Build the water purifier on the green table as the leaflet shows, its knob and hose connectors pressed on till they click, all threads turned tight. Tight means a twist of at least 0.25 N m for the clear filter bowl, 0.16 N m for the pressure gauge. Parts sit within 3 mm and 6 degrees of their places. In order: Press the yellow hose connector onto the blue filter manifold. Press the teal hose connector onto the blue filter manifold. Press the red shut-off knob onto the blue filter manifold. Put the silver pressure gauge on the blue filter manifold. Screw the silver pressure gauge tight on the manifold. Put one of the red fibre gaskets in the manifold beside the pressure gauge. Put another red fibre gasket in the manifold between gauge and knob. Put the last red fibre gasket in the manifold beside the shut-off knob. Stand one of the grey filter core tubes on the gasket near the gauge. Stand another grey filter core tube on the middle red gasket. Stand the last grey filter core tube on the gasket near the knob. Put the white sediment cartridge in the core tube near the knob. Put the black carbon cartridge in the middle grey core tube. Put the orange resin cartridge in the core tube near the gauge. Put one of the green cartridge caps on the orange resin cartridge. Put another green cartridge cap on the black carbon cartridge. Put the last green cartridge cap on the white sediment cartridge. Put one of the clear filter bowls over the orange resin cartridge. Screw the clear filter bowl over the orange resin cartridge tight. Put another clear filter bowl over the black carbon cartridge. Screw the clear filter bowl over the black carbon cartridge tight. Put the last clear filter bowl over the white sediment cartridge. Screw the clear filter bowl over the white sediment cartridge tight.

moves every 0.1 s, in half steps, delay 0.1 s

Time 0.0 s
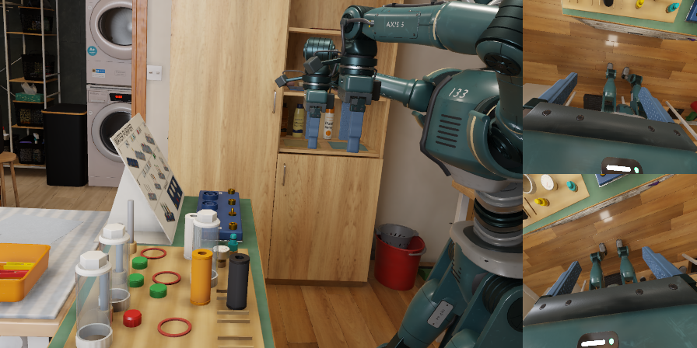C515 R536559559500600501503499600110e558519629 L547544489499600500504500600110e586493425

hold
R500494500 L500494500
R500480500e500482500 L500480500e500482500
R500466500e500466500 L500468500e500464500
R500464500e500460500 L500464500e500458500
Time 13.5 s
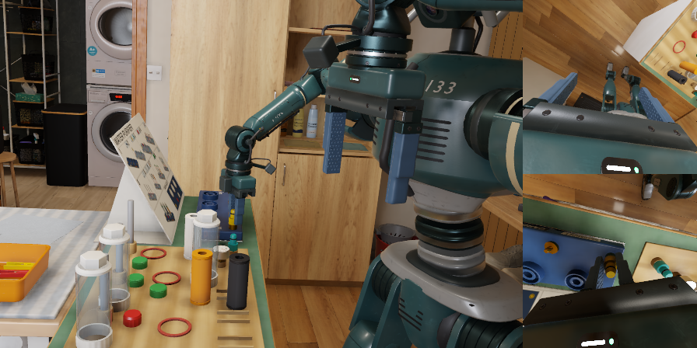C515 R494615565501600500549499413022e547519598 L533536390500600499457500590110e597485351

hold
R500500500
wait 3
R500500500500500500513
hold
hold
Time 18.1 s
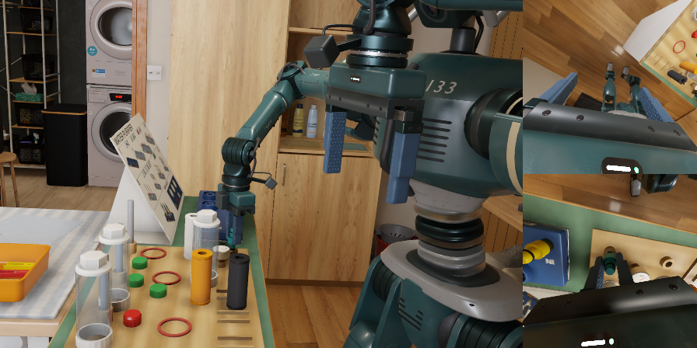C515 R494612538501600500549499413022e529523594 L533536390500600499457500590110e597485351

R499408523e564494520
R498430554
R493460585
R491482603
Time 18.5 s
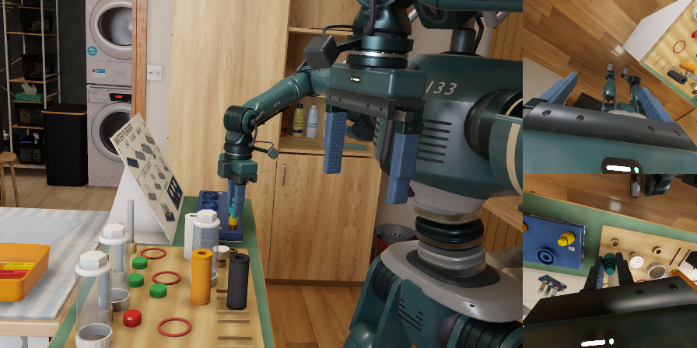C515 R493597548501600500549499413022e545520598 L533536390500600499457500590110e597485351

R493496607e565490506
R493502607e558496504
R491506609e541496500
R491510609e530498500
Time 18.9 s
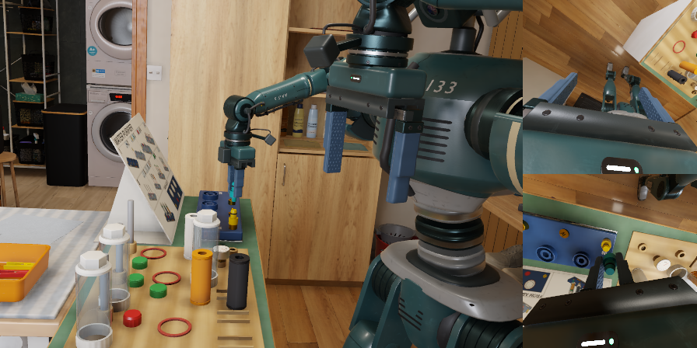C515 R492597568502600500549499413022e557519598 L533536390500600499457500590110e597485351

R493514607e521500500
R493518607e514502501
R493520607e503502500
R491520606e490506501
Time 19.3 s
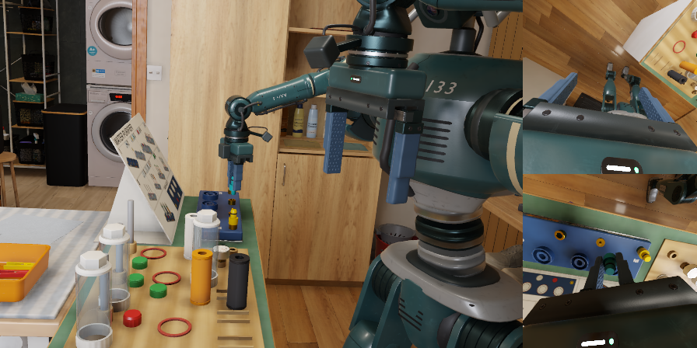C515 R490600594501600499549499413022e559519598 L533536390500600499457500590110e597485351

R493520604e487512501
R493518607e482512501
R493520607e473516500
R491520606501500501500
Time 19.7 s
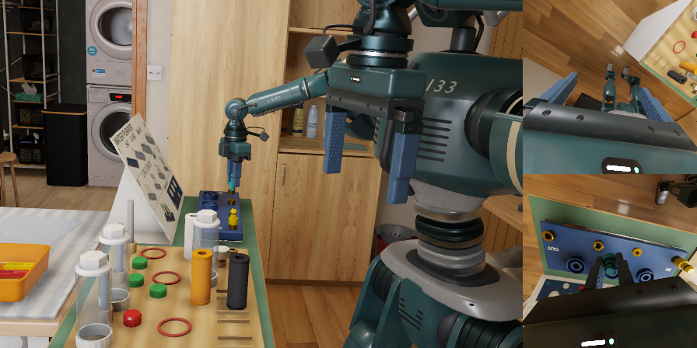C515 R489604614502600499549498413022e555522599 L533536390500600499457500590110e597485351

R491520603
R493518593
R494516579
R495510559
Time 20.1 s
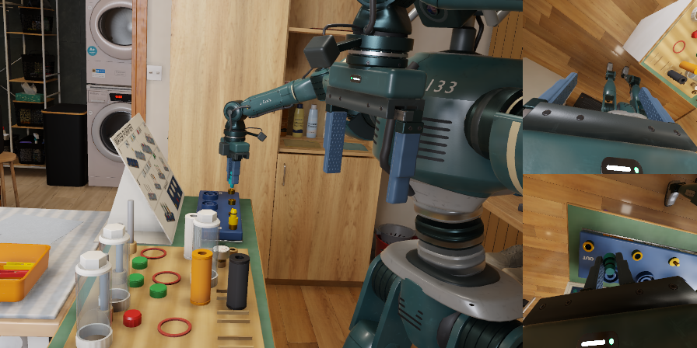C515 R487608634501600499549499413022e544526598 L533536390500600499457500590110e597485351

R495506539
R499504520
hold
hold
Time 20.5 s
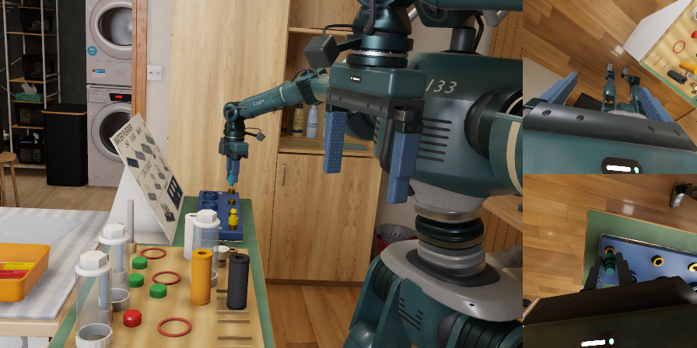C515 R487610642501600500549499413022e539527597 L533536390500600499457500590110e597485351

hold
R500506500
R501514499
R500516500
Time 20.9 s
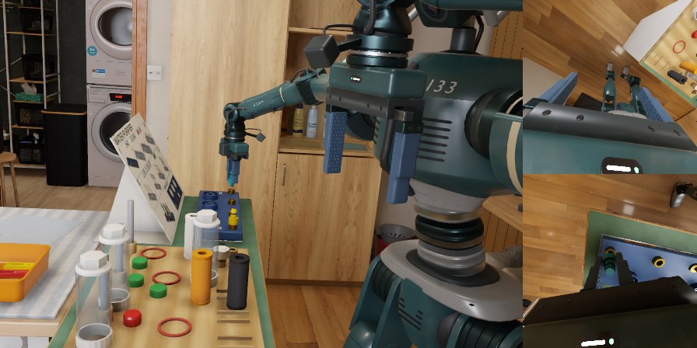C515 R487611642501600500549499413022e539528597 L533536390500600499457500590110e597485351

R500514500
R500514500e494512500
R500516500
R500520500
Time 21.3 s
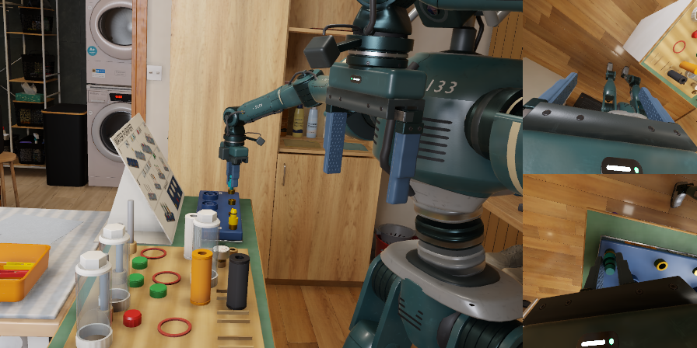C515 R487614642501600499549499413022e537529596 L533537389500600500457500590110e597485351

R500524500
R500528500
R500532500
R501526501
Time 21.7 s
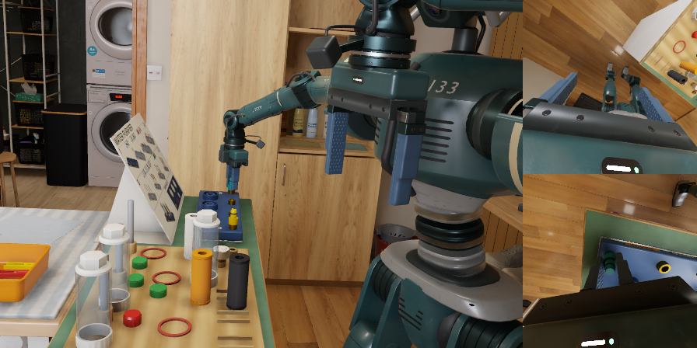C515 R487616641501600500549499413022e535530596 L534537389499600500457500590110e597485351

hold
hold
R501512499
R500500500
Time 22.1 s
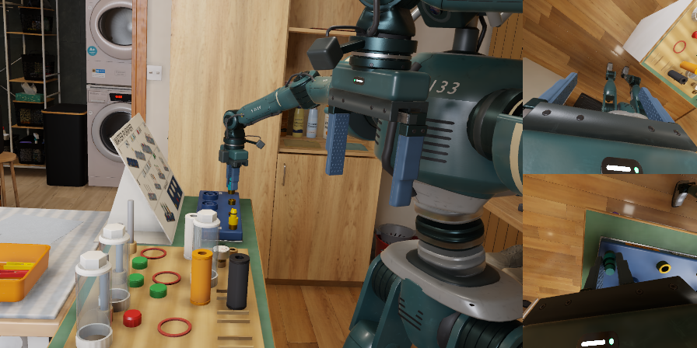C515 R487616641501600500549499413022e536530596 L533537389500600500457500590110e597485351

R500496500
hold
hold
R500498500
hold
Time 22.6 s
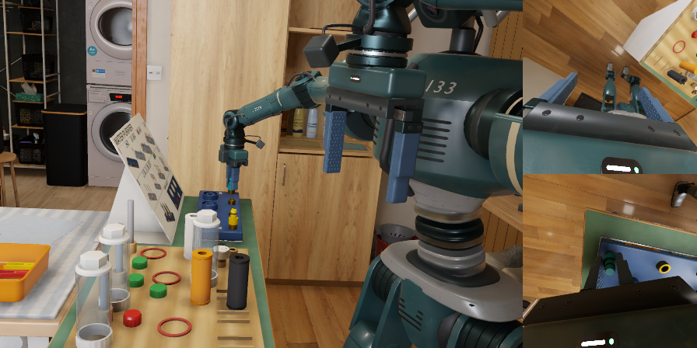C515 R487616642501600499549499413022e537529596 L533536390500600499457500590110e597485351

hold
hold
R500500500
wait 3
R500500500500500500513
hold
hold
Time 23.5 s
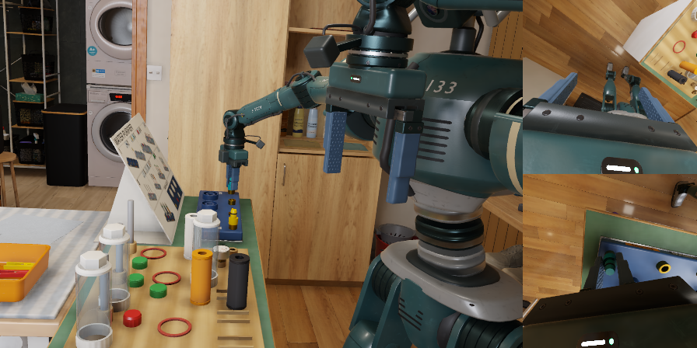C515 R487616642501600499549499413032e537529596 L533536390500600499457500590110e597485351

hold
hold
R500490500
R500476500
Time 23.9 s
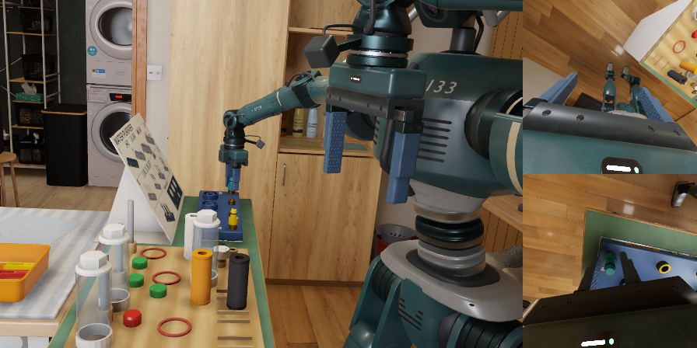C515 R487614641501600499549499413035e537529596 L533536390500600499457500590110e597485351

R500460494500498500500
R498442483500496500500
R493440454500486500500
R486450420500474500500
